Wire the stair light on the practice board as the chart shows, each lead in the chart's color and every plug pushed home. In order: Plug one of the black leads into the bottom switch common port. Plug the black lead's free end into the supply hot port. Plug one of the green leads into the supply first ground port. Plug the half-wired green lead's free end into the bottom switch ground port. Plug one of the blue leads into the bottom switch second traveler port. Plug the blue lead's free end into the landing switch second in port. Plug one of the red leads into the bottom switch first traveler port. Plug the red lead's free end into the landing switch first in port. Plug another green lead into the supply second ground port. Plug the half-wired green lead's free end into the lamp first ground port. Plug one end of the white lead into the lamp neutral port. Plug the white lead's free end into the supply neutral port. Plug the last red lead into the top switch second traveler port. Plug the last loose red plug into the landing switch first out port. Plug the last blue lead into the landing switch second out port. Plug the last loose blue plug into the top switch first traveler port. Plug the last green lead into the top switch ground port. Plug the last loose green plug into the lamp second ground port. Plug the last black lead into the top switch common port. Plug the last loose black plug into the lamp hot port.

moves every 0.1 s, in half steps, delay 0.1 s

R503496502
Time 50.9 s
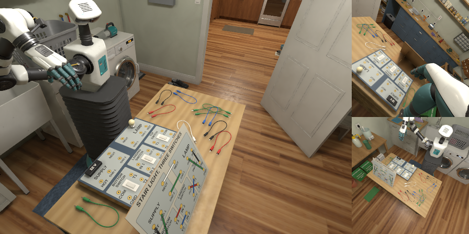C542 R404598401500600500597500475096t515488623i521606624m504606625r487607622l472604602e327605424

Rm500498500
Ri498500500m500481499r500489501l500498501
Ri496500500m500456485r500458494l502476507
Ri495500500m502445462r502437467l506446496
Rm502459456r503450448l507439468
Ri498500500m502483469l505462455
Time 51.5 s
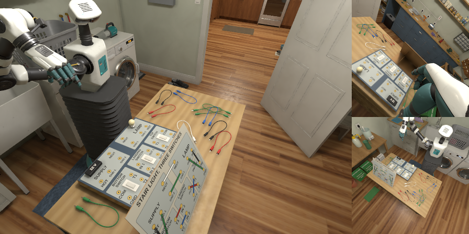C542 R404598401500600500597500475076t515488623i517605624m505552599r488550602l476562605e327605424

Rl501489465
Rm500499494l500500486
Rm500500496r500501495l501500495
Rl501501497
R506494499498502499500l500501497
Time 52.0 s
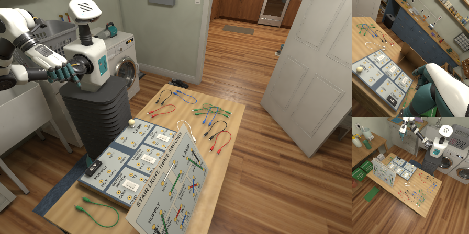C542 R404598401500600500597500475072t515488623i515605624m506543575r490540568l479538562e327605424

R512492493498506496500r500500499l500501499
R518490488497512493500
R525488481497516491500
R533484477495518487500
R538478470494520481500
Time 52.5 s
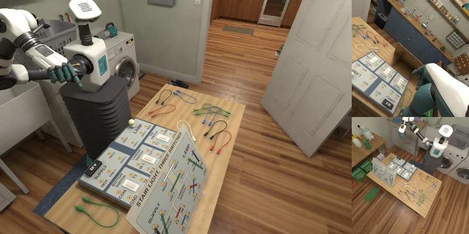C542 R408596398506600498594494466072t515488623i515606624m506544575r490541566l479539560e327605424

R543474466493524478500
R545470463490524476500
R549464461488524472500
R553458461487524469500
R556452461485524465500
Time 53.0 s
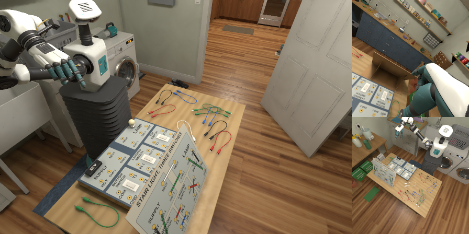C542 R421589387526596487581471449072t515488623i515606624m506544575r490541566l479539560e330603423

R558446465483520462500
R560442473481514460500
R561436481478510458500
R562434494478504458500
R565434508476496457500
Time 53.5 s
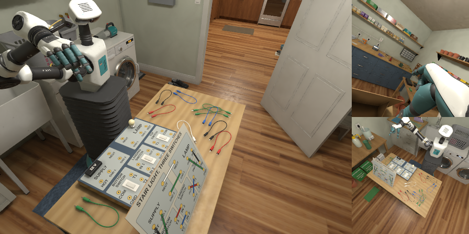C542 R437574378554578467557438446072t515488623i515606624m506544575r490541566l479539560e334602421

R566438524477488460500
R567446541477482463500
R566454555475476469500
R562462562474474475500
R551466559474476482500
